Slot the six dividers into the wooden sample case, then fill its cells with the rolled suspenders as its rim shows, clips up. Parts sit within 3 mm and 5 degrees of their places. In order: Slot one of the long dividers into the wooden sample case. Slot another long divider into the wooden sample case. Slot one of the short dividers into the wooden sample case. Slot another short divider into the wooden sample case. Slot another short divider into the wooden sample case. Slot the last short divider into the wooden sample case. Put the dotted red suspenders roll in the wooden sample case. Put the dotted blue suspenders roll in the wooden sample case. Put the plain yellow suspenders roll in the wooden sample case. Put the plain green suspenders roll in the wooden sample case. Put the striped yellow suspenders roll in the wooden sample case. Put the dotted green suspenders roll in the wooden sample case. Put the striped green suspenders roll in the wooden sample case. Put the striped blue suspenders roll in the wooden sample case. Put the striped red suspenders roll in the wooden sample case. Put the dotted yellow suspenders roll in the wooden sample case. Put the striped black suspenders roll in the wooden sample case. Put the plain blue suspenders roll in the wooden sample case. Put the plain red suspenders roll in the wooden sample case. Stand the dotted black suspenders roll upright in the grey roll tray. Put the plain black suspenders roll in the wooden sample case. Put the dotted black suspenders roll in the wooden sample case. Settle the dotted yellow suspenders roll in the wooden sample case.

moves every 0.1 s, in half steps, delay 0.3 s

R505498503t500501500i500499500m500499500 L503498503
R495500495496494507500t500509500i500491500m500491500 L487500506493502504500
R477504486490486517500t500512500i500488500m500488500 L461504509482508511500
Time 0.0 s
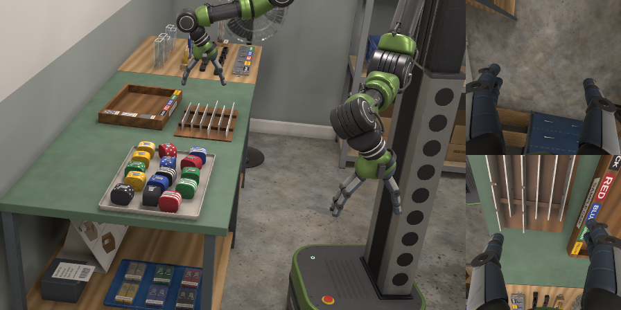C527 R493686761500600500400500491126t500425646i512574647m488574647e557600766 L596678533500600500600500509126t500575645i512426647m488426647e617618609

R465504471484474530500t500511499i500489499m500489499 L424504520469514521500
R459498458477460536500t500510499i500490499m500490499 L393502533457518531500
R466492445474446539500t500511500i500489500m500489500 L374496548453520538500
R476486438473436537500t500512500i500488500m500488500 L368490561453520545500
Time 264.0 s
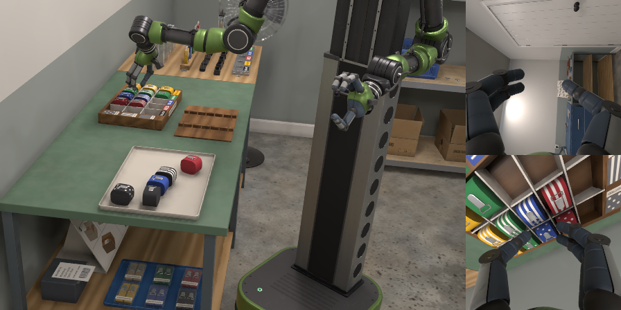C527 R434692755471595506442487420039t500472645i512528646m488528647e525633724 L579631578432484429497598480056t500537635i512465635m488464636e671621689

R550498342437592512500
R549500344435592500500
R547502345436590487500
R545504346439592476500
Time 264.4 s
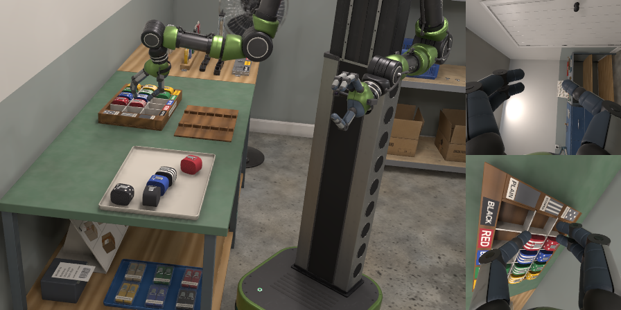C527 R442692726455589503415458468039t500472645i512528646m488528647e538636719 L579631579431484429497598480056t500537635i512465635m488464636e671621689

R543506346443592468500
R545508344452594462500
R545508339457596458500
R548508332465598456500
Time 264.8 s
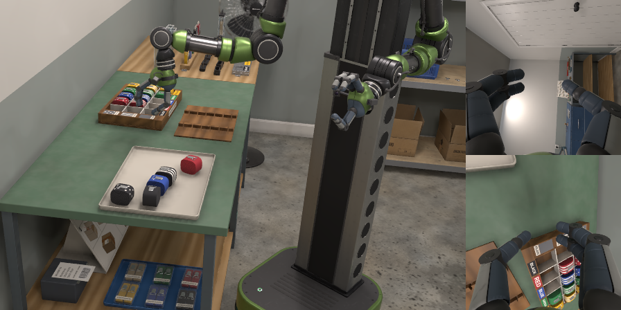C527 R449692700456590495414460531039t500472645i512528646m488528647e544637718 L579631578431484429497598480056t500537635i512465635m488464636e671621689

R550508327473600456500
R552508325482598459500
R551508321490594463500
R552508319496588470500
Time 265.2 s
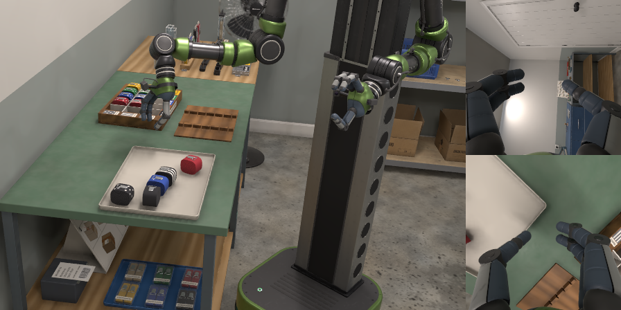C527 R457693674473596492440490580039t500472645i512528646m488528647e544637716 L579631578431484429497598480056t500537635i512465635m488464636e671621689

R552512319501580475500
R546514335503566482500
R539516362505550488500
R527514411504532493500
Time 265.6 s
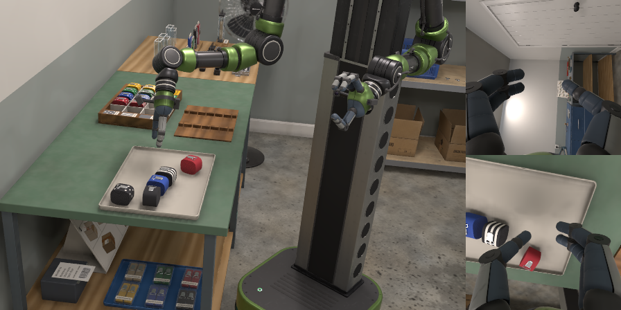C527 R465695644491600496491503600039t500472645i512528646m488528647e541636711 L579631578431484429497598480056t500537635i512465635m488464636e671621689

R514512454
hold
hold
R501500502
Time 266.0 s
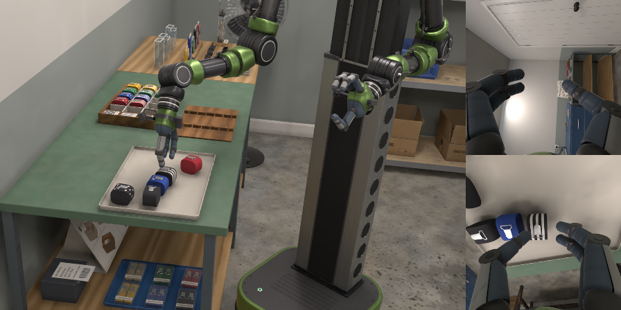C527 R472698620499600501523499597039t500472645i512528646m488528647e535634699 L579631578431484429497598481056t500537635i512465635m488464636e671621689

hold
hold
hold
hold
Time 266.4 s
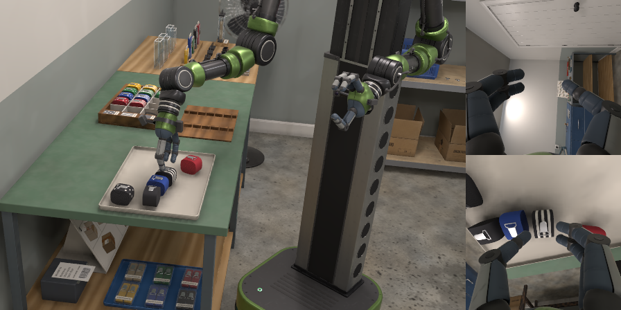C527 R473699618500600501526499597039t500472645i512528646m488528647e535633698 L579631578431484429497598480056t500537635i512465635m488464636e671620690

hold
R501498504
hold
hold
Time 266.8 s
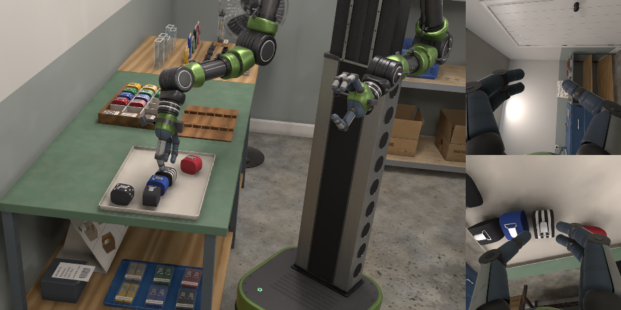C527 R473699618500600501526499597039t500472645i512528646m488528647e535633698 L579631578431484429497598480056t500537635i512465635m488464636e671621689

hold
R501510504t500498500i500501500m500502500
R502522506
R502530508
R504530505
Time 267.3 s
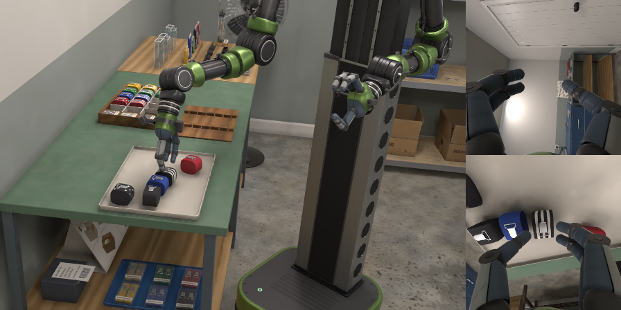C527 R472699618500600501526499597039t500472645i512528646m488528647e535633698 L579631578431484429497598480056t500537635i512465635m488464636e671621689

R503522503
hold
hold
hold
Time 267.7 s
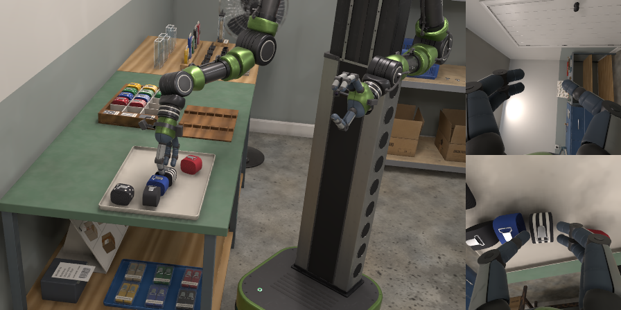C527 R473704619500600501526499597042t500470645i512529646m488529647e535633698 L579631578431484429497598480056t500537635i512465635m488464636e671621689

hold
R500498500t500505500i500495500m500495500
R499500498
Rt500505500m500495500
Rt500499500i500501500m500495500
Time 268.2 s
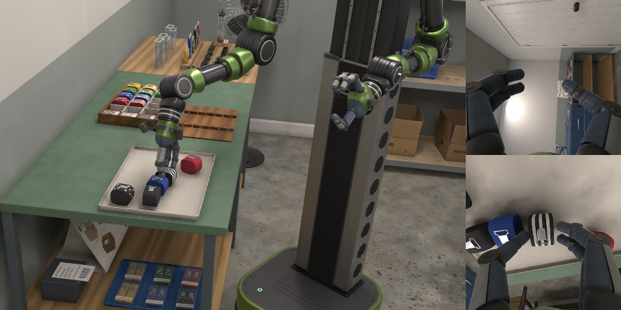C527 R473705619500600501526499597042t500470645i512529646m488529647e535633698 L579631578431484429497598480056t500537635i512465635m488464636e671621689

Rt500503499i500497499m500497499
R502496501t500507498i500494499m500495499
R502478501t500511497i500492498m500493498
R502456501
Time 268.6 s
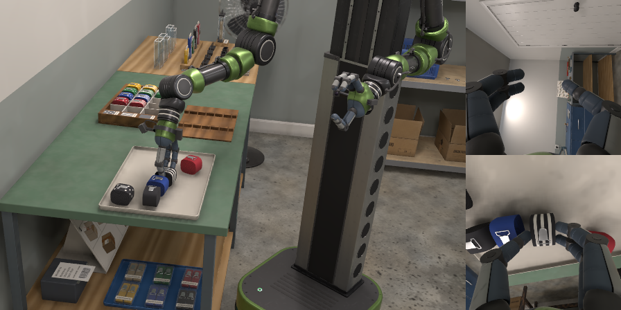C527 R472705619500600501526499597036t500472646i512526647m488525647e534633698 L579631578431484429497598480056t500537635i512465635m488464636e671621689

R501428502m500492498
R498414509
R486420546
R471440589500498500500
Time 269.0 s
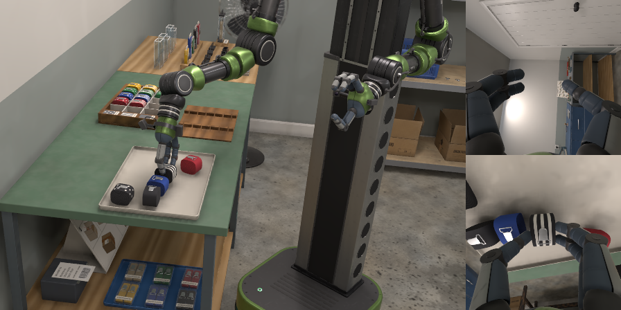C527 R473701619500600501526499597033t500474645i512525646m488525647e535633698 L579631578431484429497598480056t500537635i512465635m488464636e671621689

R454466636
R443482664500496500500
R437494680502494499500
R436498685502494499500
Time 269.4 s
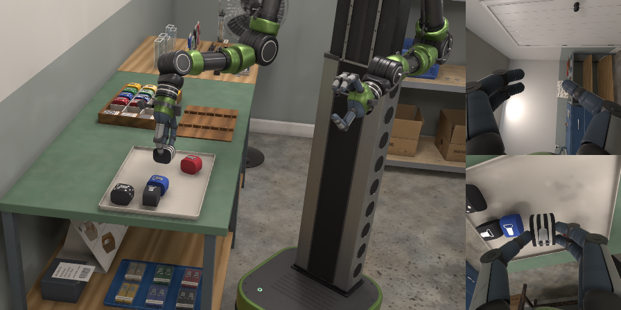C527 R470689627500600501525499597033t500474645i512525646m488525647e537634702 L579631578431484429497598480056t500537635i512465635m488464636e671621689

R436500685502494499500
R436498685500494500500
R436500685502492499500
R435500687502492499500
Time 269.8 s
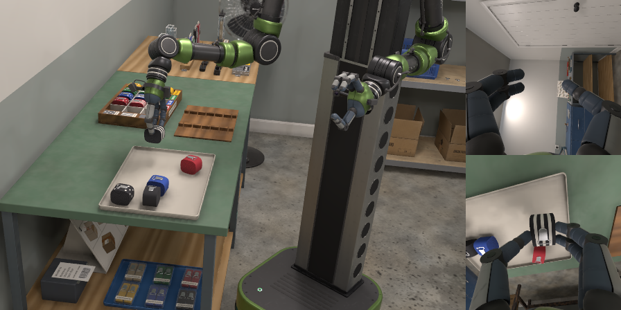C527 R459688657500600501522499597033t500474645i512525646m488525647e540636711 L579631579431484429497598480056t500537635i512465635m488464636e671621689

R435500687502492501500
R435498687502494501500
R434500685502494501500
R436502683502496499500
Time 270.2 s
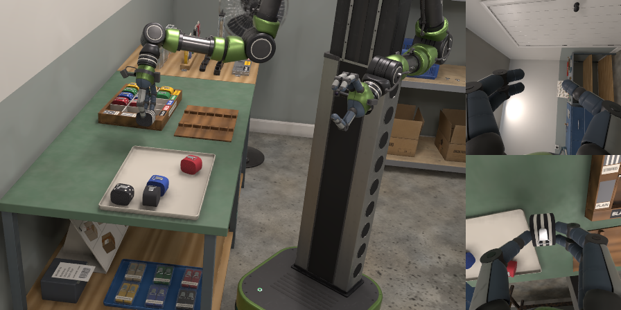C527 R448688689500600501518499598033t500474645i512525646m488525647e538636716 L579631578431484429497598480056t500537635i512465635m488464636e671621689

R443506664502496499500
R454510636
R471512587
R487510543
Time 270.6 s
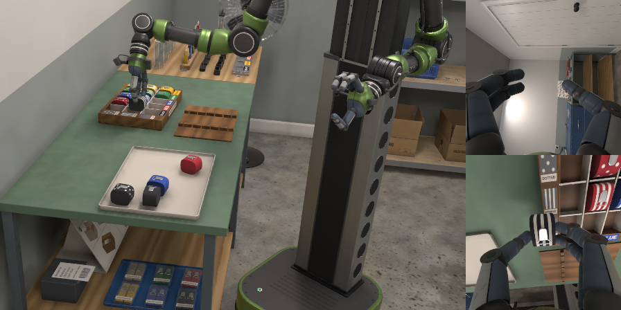C527 R437688720500600501515499599033t500474645i512525646m488525647e527634722 L579631579431484429497598480056t500537635i512465635m488464636e671621689

hold
hold
hold
hold
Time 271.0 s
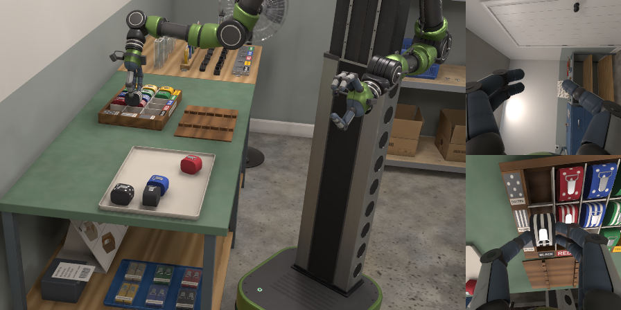C527 R432691734500600501514499599033t500474645i512525646m488525647e518630728 L578631579431484429497598480056t500537635i512465635m488464636e671621689

hold
R500520500502498499500
R499542498
R499556498
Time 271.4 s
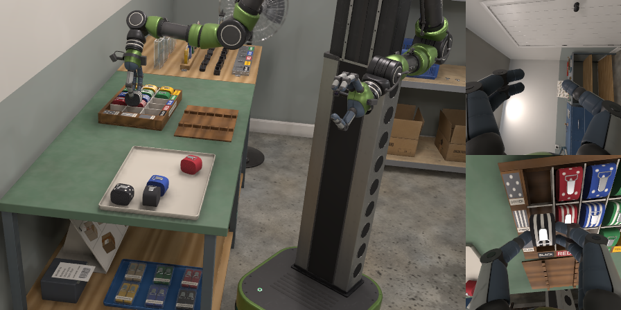C527 R432691734500600501514499599033t500474645i512525646m488525647e518630728 L579631579431484429497598480056t500537635i512465635m488464636e671621689

R502556499
R502544499
R504530499
R502516499
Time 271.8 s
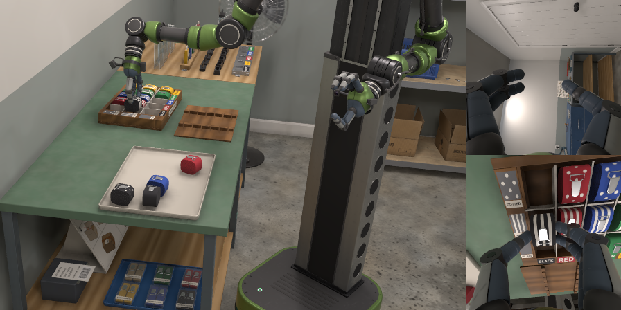C527 R432698734501600502513498599033t500474645i512525646m488525647e517629729 L579631579431484429497598480056t500537635i512465635m488464636e671621689

hold
hold
hold
hold
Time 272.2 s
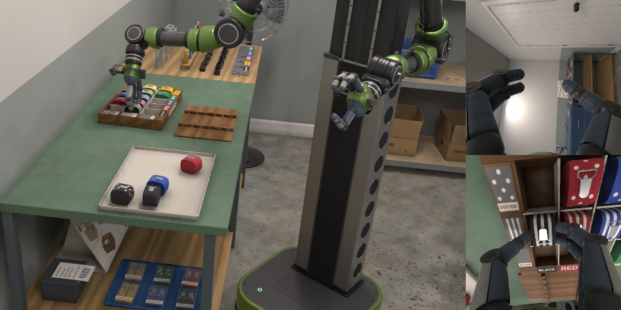C527 R432703734501600502513498599033t500474645i512525646m488525647e516629729 L579631579431484429497598480056t500537635i512465635m488464636e671621689

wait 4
R504498499
hold
hold
hold
Rt500507499i500494499m500494498
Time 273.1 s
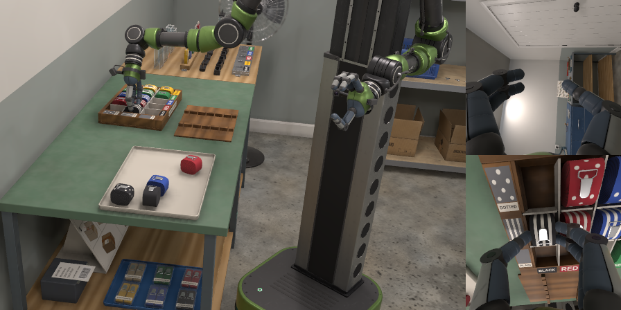C527 R432703734501600502513498599033t500474645i512525646m488525647e516629729 L579631579431484429497598480056t500537635i512465635m488464636e671621689

Rt500502500i500498500m500498500
Rt500499500i500501500m500501500
Rt500498500i500502500m500502500
hold
hold
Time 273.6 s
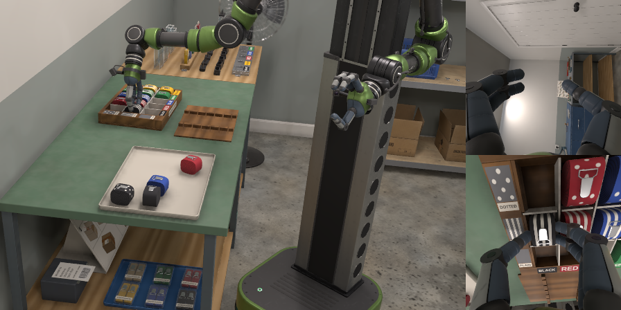C527 R432703734501600502513498599034t500474645i512525646m488525647e516629729 L579631579431484429497598480056t500537635i512465635m488464636e671621689

hold
R502492499i500501500m500501500
R502486499m500502500
R502472499m500501500
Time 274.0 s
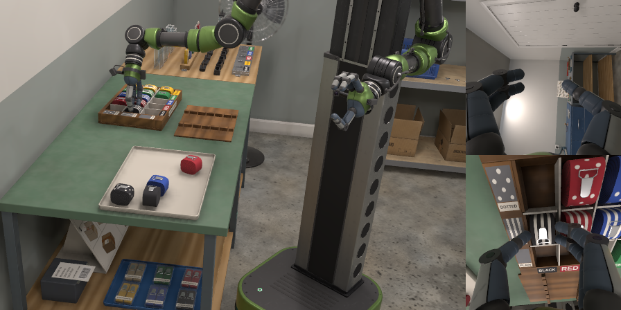C527 R432703734501600502513498599038t500472645i512527646m488526647e516629729 L579631579431484429497598480056t500537635i512465635m488464636e671621689

R505462495m500501500
R513458467
R524462431
R537474383
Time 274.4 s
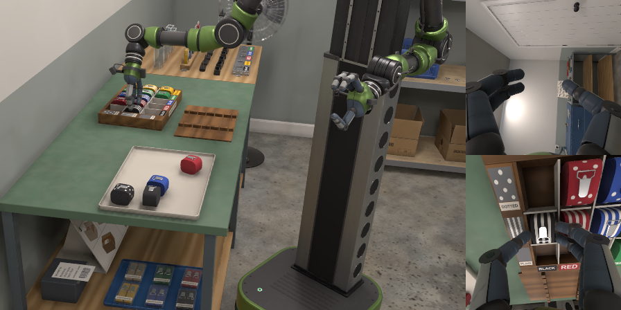C527 R432701734500600502513498599038t500472645i512527646m488527647e516629729 L579631579431484429497598480056t500537635i512465635m488464636e671621689

R546484347500502500500t500499500
R553494322
R555498316498504501500
R557500313
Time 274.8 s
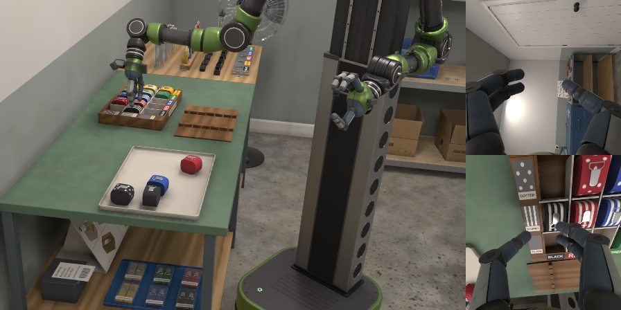C527 R435695724500600502513498599039t500472645i512528646m488528647e521632725 L579631579431484429497598480056t500537635i512465635m488464636e671621689

R557502315498504501500
R557502313498504501500
R555502314
R555502314496504501500
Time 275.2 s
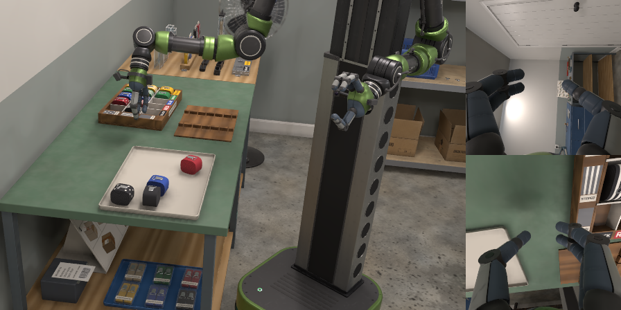C527 R443695694500600503515497599040t500471645i512528646m488528647e531635717 L579631578431484429497598480056t500537635i512465635m488464636e671621689

R555502314
R555502314496504501500
R555502314
R554502312498504501500
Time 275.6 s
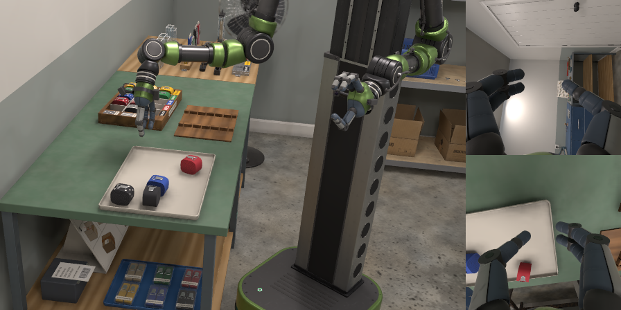C527 R452695662500600503517497598040t500471645i512528646m488528647e535635711 L579631578431484429497598480056t500537635i512465635m488464636e671621689

R553504316
R549508336
R541512366
R528514415
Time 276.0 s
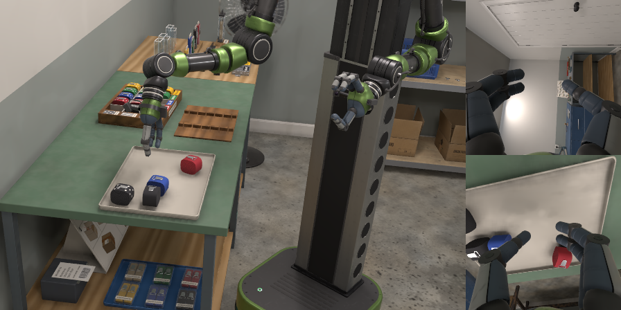C527 R461696631500600502519498598040t500471645i512528646m488528647e531633701 L579631578431484429497598480056t500537635i512465635m488464636e671621689

R513512459
hold
hold
R501498502498502501500
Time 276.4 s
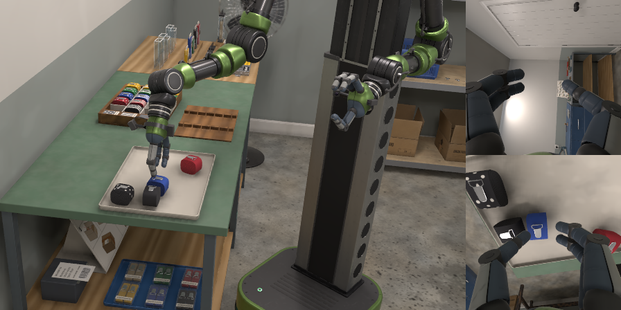C527 R468698606500600502520498598040t500471645i512528646m488528647e527628687 L579631578431484429497598481056t500537635i512465635m488464636e671621689

hold
hold
hold
R501512504t500499500i500502500m500502500
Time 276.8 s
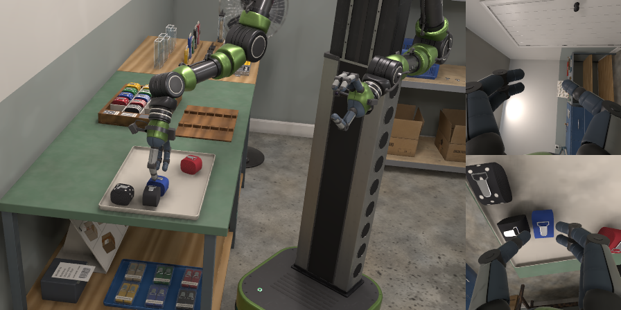C527 R468699604500600502520498598040t500471645i512528646m488528647e526627686 L579631578431484429497598480056t500537635i512465635m488464636e671620690

R502524506500502500500
R502532506t500499500
R503530503
R502520501
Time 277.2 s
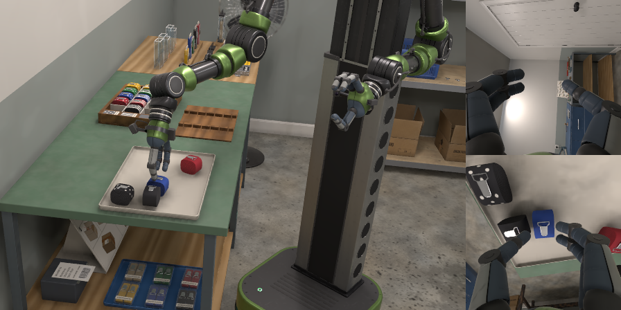C527 R468699604500600501521499598040t500471645i512528646m488528647e526627686 L579631578431484429497598480056t500537635i512465635m488464636e671620690

hold
hold
R501500502
hold
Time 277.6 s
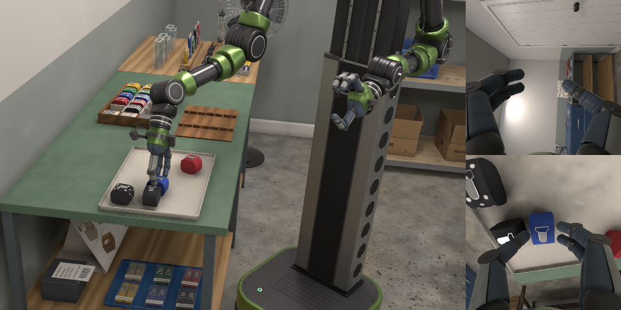C527 R469705605500600502522498598042t500470645i512529647m488529647e526627686 L579631578431484429497598480056t500537635i512465635m488464636e671620690

hold
Rt500505500i500495500m500495500
R502500499
Rt500505500i500495500m500495500
Rt500501500i500499500m500498500
R500498500t500503499i500497499m500497499
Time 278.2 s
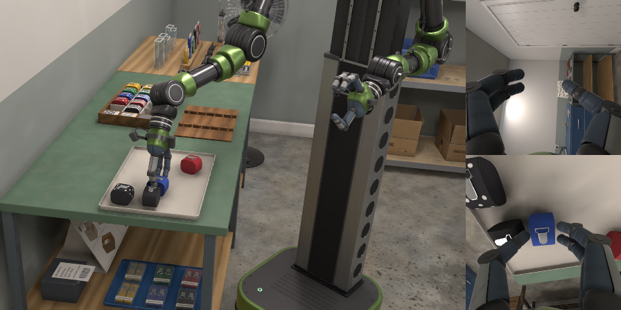C527 R468705605500600502522499598041t500471645i512529647m488529647e526627685 L579631578431484429497598480056t500537635i512465635m488464636e671620690

R500496500t500507498i500494499m500494499
R500478500t500510497i500492498m500492498
R501456502
R502428501t500510497m500492498
R503414510i500492498
